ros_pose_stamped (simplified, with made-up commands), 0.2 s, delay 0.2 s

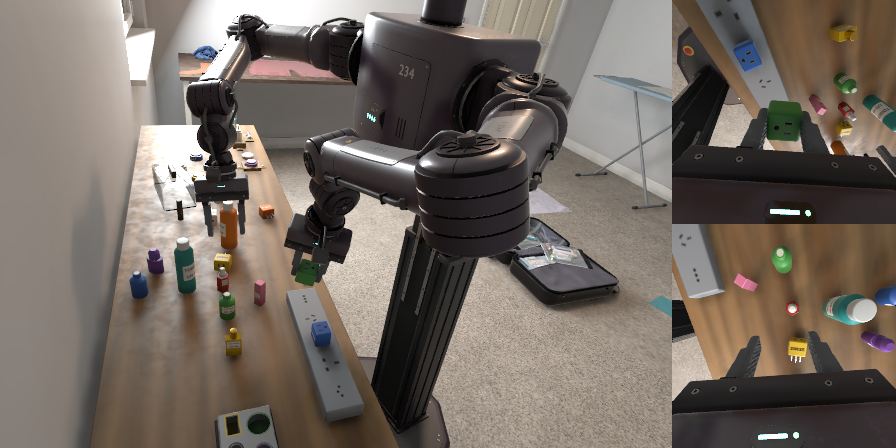R 373 -206 942, 2 23 -97, 93 -36 -7, 58. L 293 26 965, 2 -25 -97, 78 -60 18, 37. Base. Camera 635 584 1480, -49 -70 -52, -85 52 11
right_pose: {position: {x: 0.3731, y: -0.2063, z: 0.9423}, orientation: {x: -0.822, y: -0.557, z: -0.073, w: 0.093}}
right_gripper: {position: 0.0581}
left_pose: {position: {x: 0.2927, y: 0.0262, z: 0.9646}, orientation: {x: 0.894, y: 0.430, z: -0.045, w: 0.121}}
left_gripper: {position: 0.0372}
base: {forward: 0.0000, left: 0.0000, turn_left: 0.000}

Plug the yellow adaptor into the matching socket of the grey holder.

right_pose: {position: {x: 0.3717, y: -0.2509, z: 0.8765}, orientation: {x: -0.866, y: -0.500, z: -0.011, w: 0.014}}
left_pose: {position: {x: 0.2724, y: 0.0240, z: 0.9229}, orientation: {x: 0.808, y: 0.588, z: -0.009, w: 0.019}}
left_gripper: {position: 0.0000}
